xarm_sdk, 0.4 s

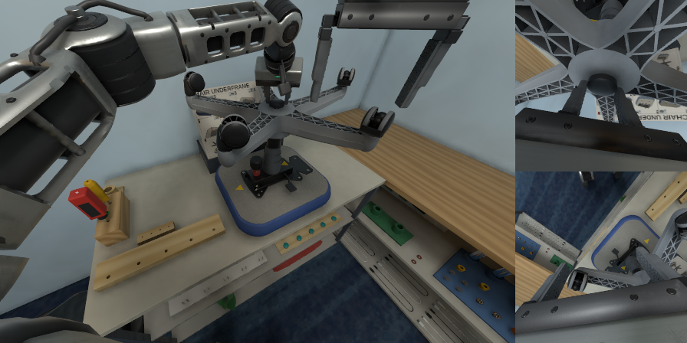R 395 -84 525, 0 0 -100, 0 100 0, 110. L 648 47 415, 50 1 -86, -3 100 0, 45. Base. Head 10 44. Camera 121 14 615, 71 13 -69, 17 -98 0
right.set_servo_cartesian([395.3, -84.1, 525.0, 180.0, 0.0, 180.0])
right.set_gripper_position(850)
left.set_servo_cartesian([648.3, 47.5, 415.1, -179.7, 30.2, -178.1])
left.set_gripper_position(349)
base.move(0.0, 0.0, 0.0)
head.move(10.0, 43.7)

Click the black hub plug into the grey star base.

right.set_servo_cartesian([395.4, -84.1, 525.2, 180.0, 0.0, 180.0])
left.set_servo_cartesian([648.2, 47.4, 404.0, -179.6, 29.7, -178.1])
left.set_gripper_position(274)
head.move(10.1, 43.7)
